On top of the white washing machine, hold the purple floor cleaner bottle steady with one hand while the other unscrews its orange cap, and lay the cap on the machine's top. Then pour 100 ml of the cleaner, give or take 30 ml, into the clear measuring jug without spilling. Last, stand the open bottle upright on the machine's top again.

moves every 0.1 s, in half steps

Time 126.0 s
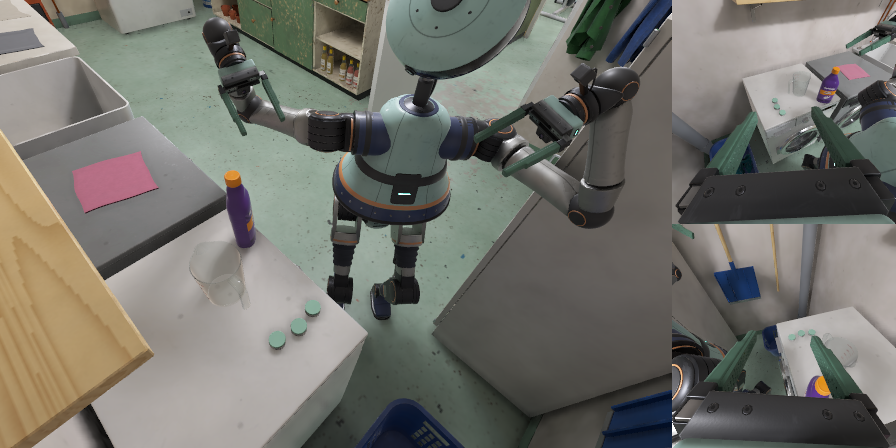C551 R466610412547547426413513453080e443646485 L577595377416547472463490592080e655630380

hold
R500494500 L500494500
R500482500e500482500 L500482500e500482500
R500466500e500464500 L500466500e500464500
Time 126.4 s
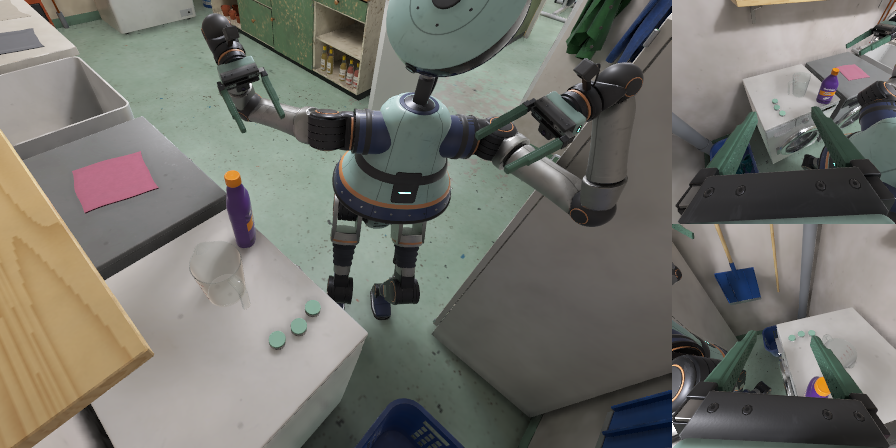C551 R466607412547547426413513453080e443644485 L577592377416547472463489592080e655628380

R500452500e498454499 L500452500e500454500
R500448500e497450497 L500448500e498450499
R500452500e498452499 L500452500e498452499
R500458500e500458500 L500458500e500458500
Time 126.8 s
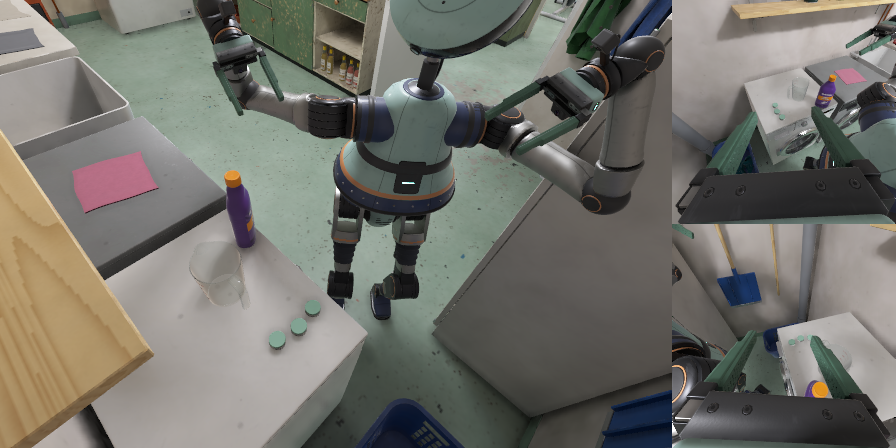C551 R466596412547547426413513453080e443634485 L577581377416547472463489592080e654618380

R500466500e503464503 L500466500e502466501
R500478500e506476505 L500478500e504478501
hold
R500500500
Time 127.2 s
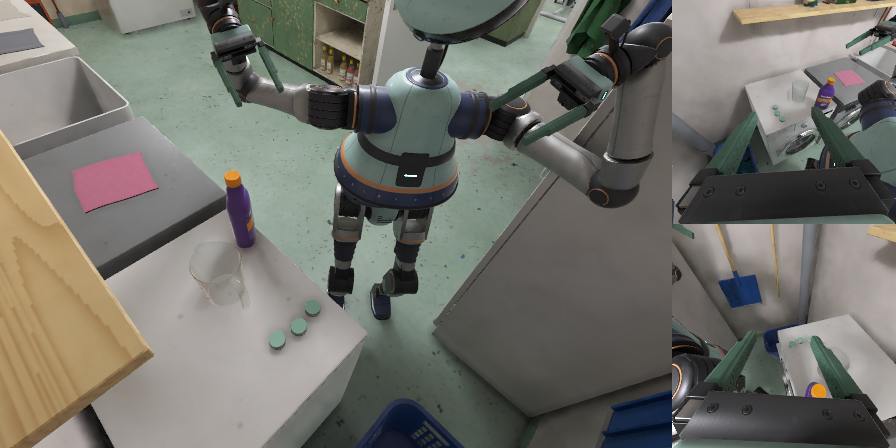C551 R466592412547547426413513453080e443628485 L577577377416547472463489592080e655612381

hold
hold
L500500500
R497506497506504500480 L490496499499506502500
R490518494516510500500 L473488498499518504500
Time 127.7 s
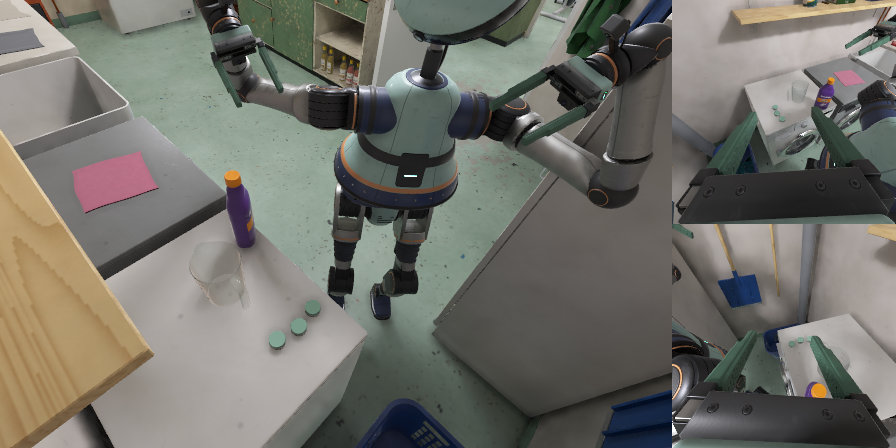C551 R466593412547548426412514454077e443628486 L576577377416547473465490593080e654613380

R479534488527518502500 L447484492496534507500
R472548484539526504500 L422484484489550509500
R466558484547534503500 L405494473482558509500
R463564485551538504500 L402512464475554505500
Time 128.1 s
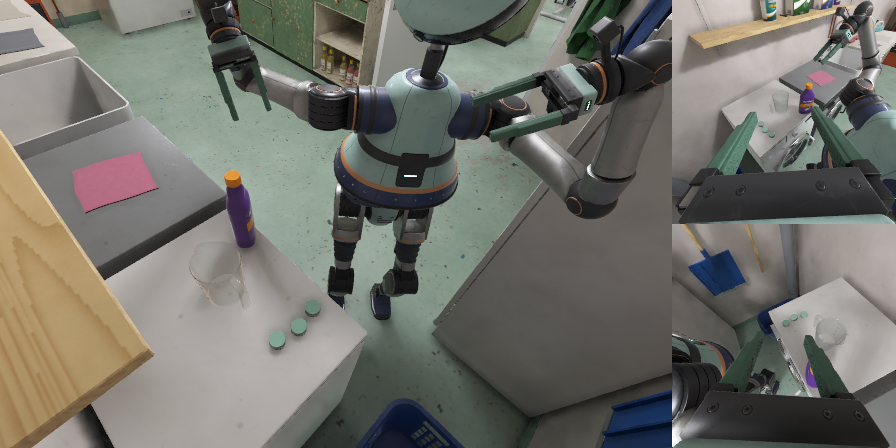C551 R460602409533568434405522476060e444620489 L561574373409541501499496600080e640616374

R461566488553540505500 L408536457470546501500
R461568491555540507500 L419558453466534497500
R463566495553540505500 L432574453464522496500e451530496
R463566497552540507500 L442586454463514495500e467544501
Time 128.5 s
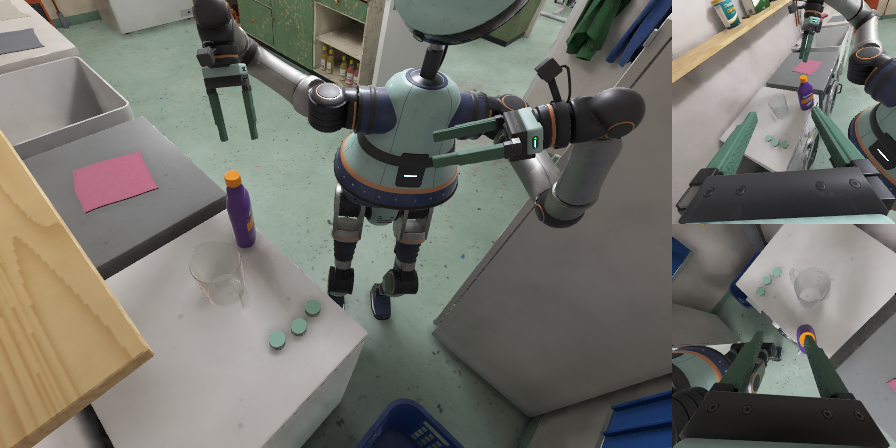C551 R452617406513591461403520515060e444604487 L543586364412544516526519595080e625621371

R466566500549540507500 L450592457465506494500
R473562504547538506500 L454592461471500494500
R482552506537532505500 L465578470478498495500
R489540507527524505500 L476556482484496497500
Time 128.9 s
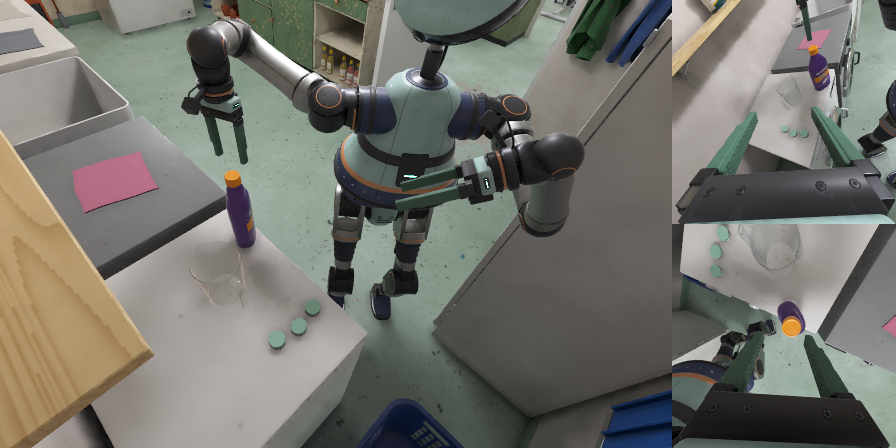C551 R446630407502600492411505546060e442592479 L533605356414551508530537588080e622630372

R496524505517514504500e498474480 L488532490490496497500
R499510502 L495514496
L500502500500500500500
L500500500
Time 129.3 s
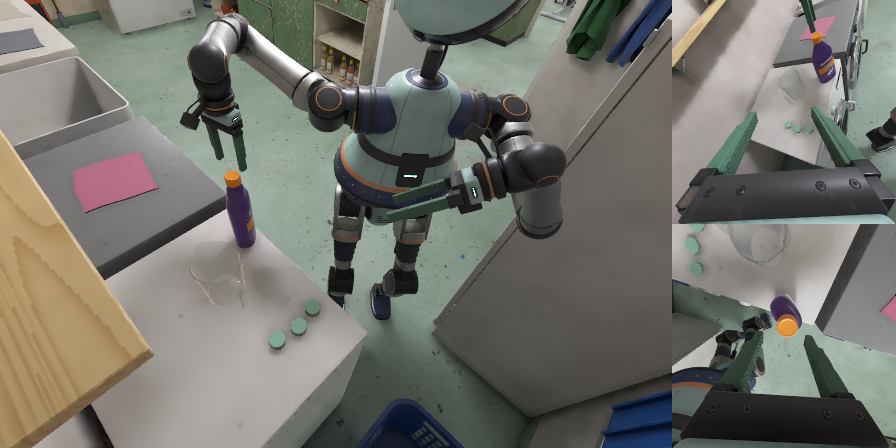C551 R445633407500600500414500551060e442589477 L531609355415552504529541586080e622633373

hold
R500508500
R497526500
R494544500
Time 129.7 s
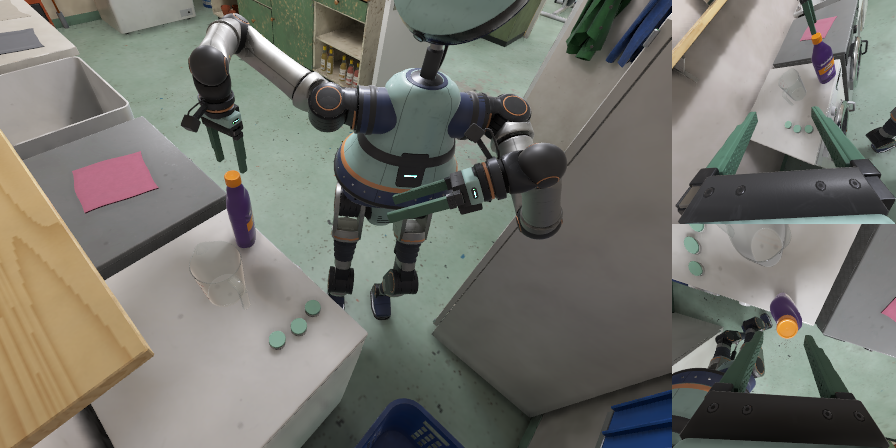C551 R445636407500600500414500551060e442589477 L531609355415552504529541586080e622633373

R494556500
R496556502
R496548502
R497532500
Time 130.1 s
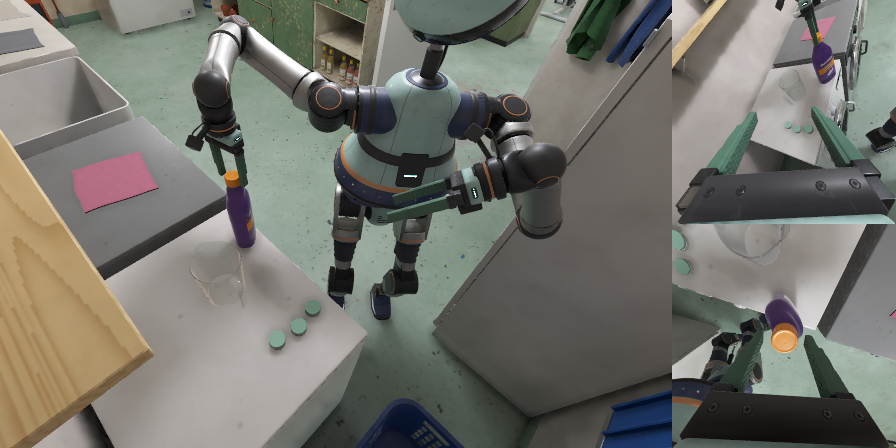C551 R444647408500600500414500551060e442591479 L531609355415552504529541586080e622632373

hold
R500502500
hold
R500500500501502498500
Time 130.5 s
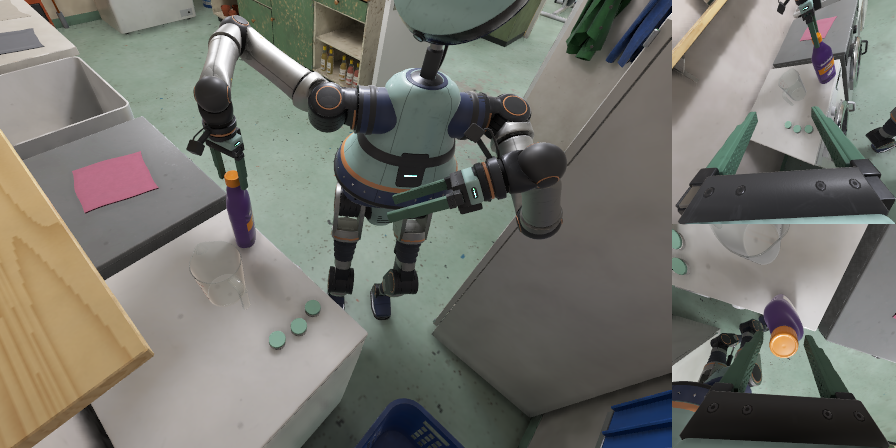C551 R444649408500600500414500551060e442591479 L531609355415552504529541586080e622632373

hold
R500500500500500500500
R500500500500500500460
R500500500500500500460
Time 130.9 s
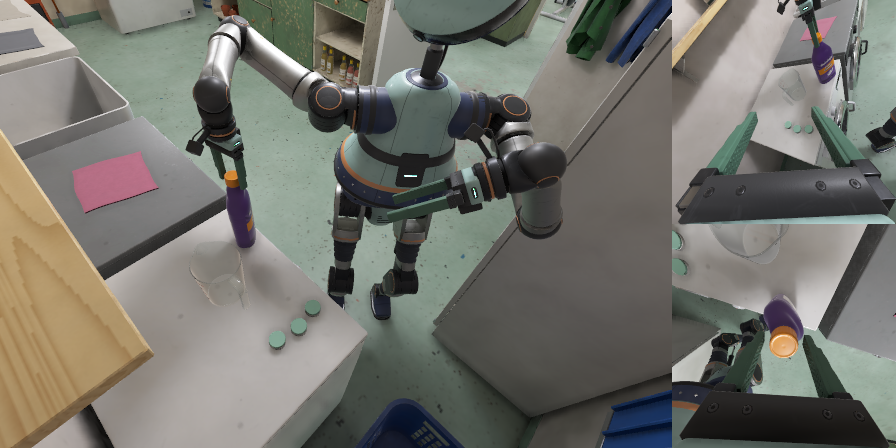C551 R444649408500600500414500552052e442591479 L531609355415552504529541586080e622632373

R500500500500500500460
R500500500500500500460
R500500500500500500460
hold
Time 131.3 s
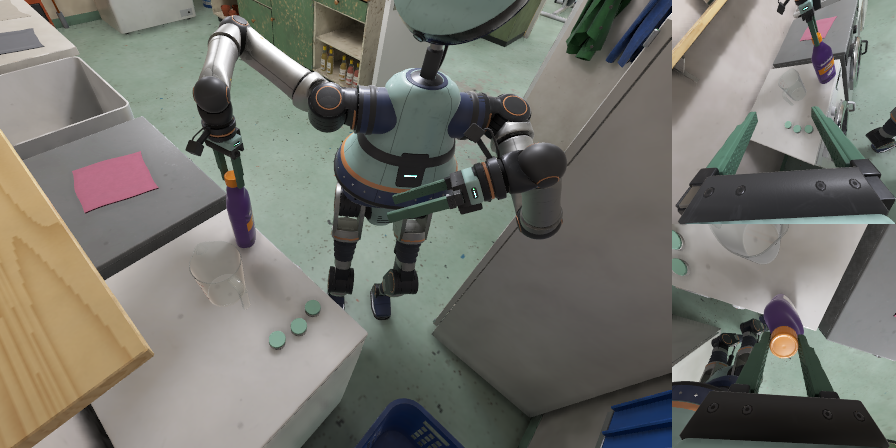C551 R444649408500600500414500552038e442591478 L531609355415552504529541586080e622632373

Le514492499
Le539470497
Le559450498
L500498500e564440502
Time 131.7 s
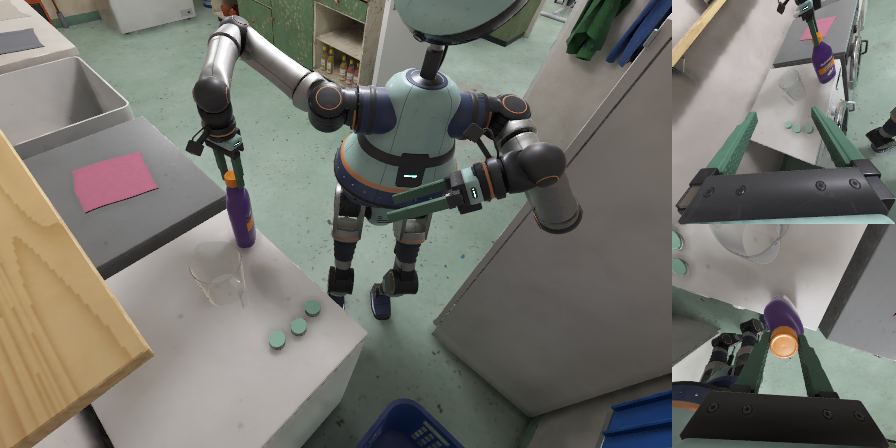C551 R444649408500600500414500552038e442591478 L531609355415552504529541587080e630626373

Le554434504
Le549436507
L500498500e542436512
Le535434514
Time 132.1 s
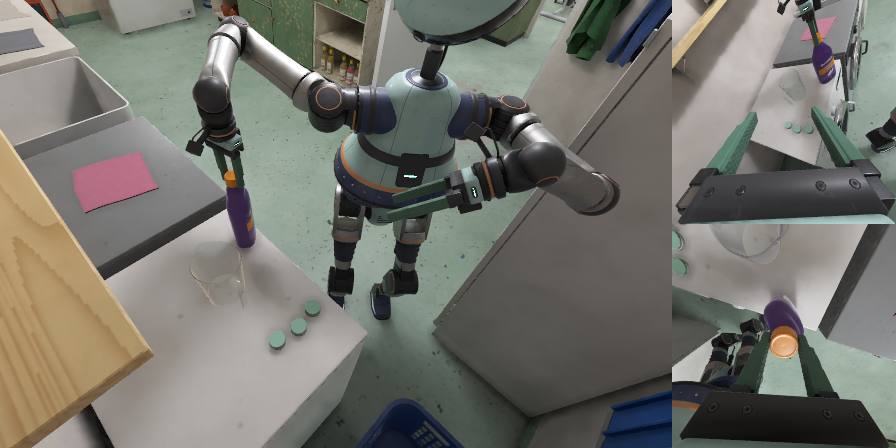C551 R444649408500600500414500552038e442591478 L531609355415552504529541587080e640612374

Le528434516
Le526436519
Le519436521
L499498502e515438523
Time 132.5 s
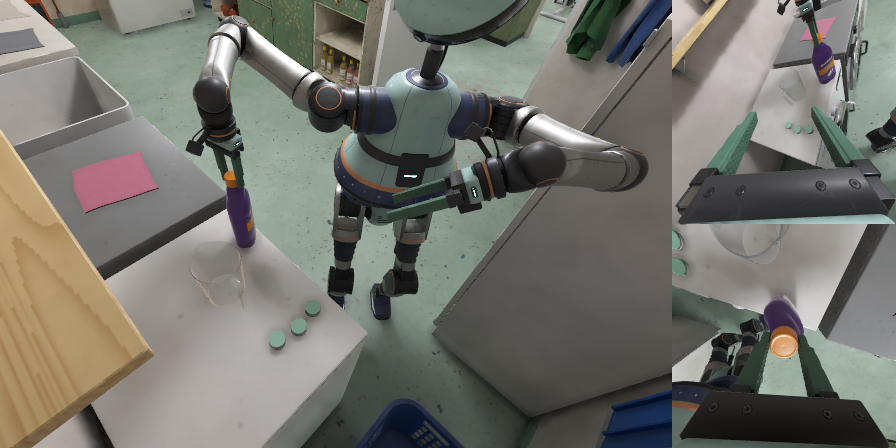C551 R444649408500600500414500552038e442591478 L531609355415552504529540587080e646598378

Le508440522
Le503440524
Le499442526
L499498502499502502500e495446525
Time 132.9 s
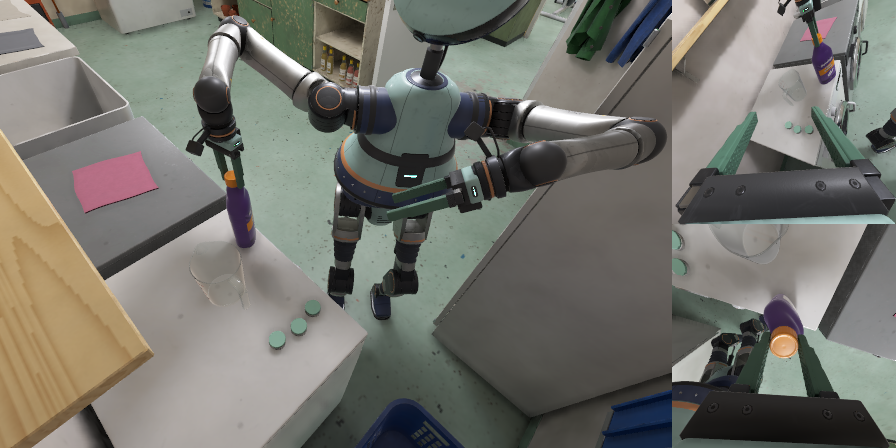C551 R444649408500600500414500552038e442591478 L531609355415552504529540587080e646585383

Le492450525
Le489452525
Le485454524
R501496498 L497502500e483458523
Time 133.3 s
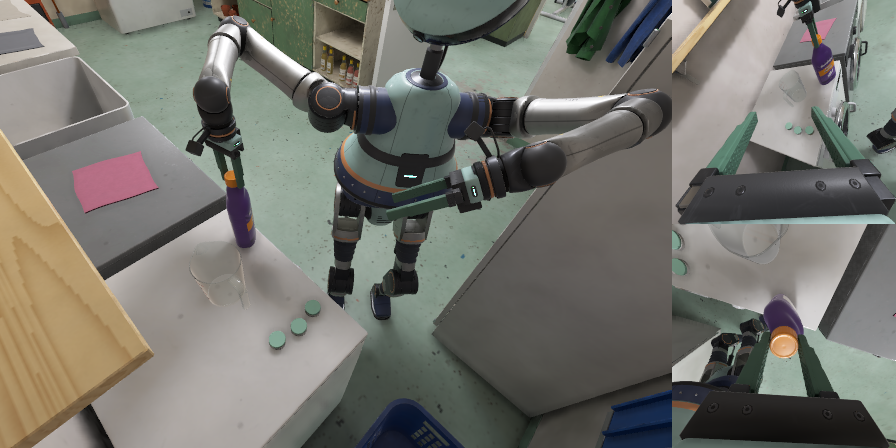C551 R444649408500600500414500552038e442591478 L531609355415552505529541586080e644574389

R506482492500504500500 L491518498498496499500e484476510
R517466483500510500500 L483540496496494499500e485496496
R538456467499526502500 L473566495496490499500
R561454455500542500500 L463588497497484500500
